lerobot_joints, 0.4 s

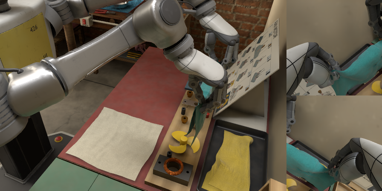R joints 96 48 -70 97 69 -79 71, 740 -75 282, 3 5 -100, 100 3 3, 0, tips 18 49 132, 25 60 135, 6 57 134, -11 54 131. L joints 93 51 -66 98 70 -77 62, 740 95 283, 3 -6 -100, -99 14 -3, 0, tips 19 -51 132, 29 -61 135, 7 -61 135, -11 -55 132. Torso joints 560. Base. Camera 784 -562 677, -30 72 -63, 92 39 1
{"right_j1.pos": 95.7, "right_j2.pos": 48.1, "right_j3.pos": -69.9, "right_j4.pos": 97.2, "right_j5.pos": 69.0, "right_j6.pos": -79.1, "right_j7.pos": 70.9, "right_grip.pos": 0, "right_thumb_x.pos": 18.4, "right_thumb_y.pos": 48.7, "right_thumb_z.pos": 132.1, "right_index_x.pos": 25.0, "right_index_y.pos": 60.4, "right_index_z.pos": 135.3, "right_middle_x.pos": 6.1, "right_middle_y.pos": 57.2, "right_middle_z.pos": 133.9, "right_ring_x.pos": -11.0, "right_ring_y.pos": 54.4, "right_ring_z.pos": 131.5, "left_j1.pos": 92.6, "left_j2.pos": 50.6, "left_j3.pos": -66.0, "left_j4.pos": 97.9, "left_j5.pos": 70.3, "left_j6.pos": -77.0, "left_j7.pos": 62.1, "left_grip.pos": 0, "left_thumb_x.pos": 18.8, "left_thumb_y.pos": -50.7, "left_thumb_z.pos": 131.6, "left_index_x.pos": 28.5, "left_index_y.pos": -61.5, "left_index_z.pos": 135.4, "left_middle_x.pos": 7.0, "left_middle_y.pos": -61.2, "left_middle_z.pos": 135.2, "left_ring_x.pos": -11.0, "left_ring_y.pos": -55.3, "left_ring_z.pos": 131.6, "t1.pos": 560.0, "forward.pos": 0.0, "left.pos": 0.0, "turn_left.pos": 0.0}

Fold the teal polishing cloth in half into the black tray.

{"right_j1.pos": 93.4, "right_j2.pos": 45.6, "right_j3.pos": -71.6, "right_j4.pos": 91.2, "right_j5.pos": 66.3, "right_j6.pos": -74.8, "right_j7.pos": 68.0, "right_grip.pos": 0, "right_thumb_x.pos": 21.2, "right_thumb_y.pos": 75.7, "right_thumb_z.pos": 117.3, "right_index_x.pos": 21.3, "right_index_y.pos": 41.6, "right_index_z.pos": 126.9, "right_middle_x.pos": 5.8, "right_middle_y.pos": 49.4, "right_middle_z.pos": 130.0, "right_ring_x.pos": -11.0, "right_ring_y.pos": 54.4, "right_ring_z.pos": 131.5, "left_j1.pos": 91.2, "left_j2.pos": 47.3, "left_j3.pos": -68.5, "left_j4.pos": 91.4, "left_j5.pos": 68.0, "left_j6.pos": -72.5, "left_j7.pos": 59.7, "left_grip.pos": 0, "left_thumb_x.pos": 21.7, "left_thumb_y.pos": -76.4, "left_thumb_z.pos": 117.5, "left_index_x.pos": 21.5, "left_index_y.pos": -42.8, "left_index_z.pos": 127.1, "left_middle_x.pos": 6.3, "left_middle_y.pos": -51.1, "left_middle_z.pos": 130.6, "left_ring_x.pos": -11.0, "left_ring_y.pos": -55.3, "left_ring_z.pos": 131.6, "t1.pos": 559.9, "forward.pos": 0.0, "left.pos": 0.0, "turn_left.pos": 0.0}
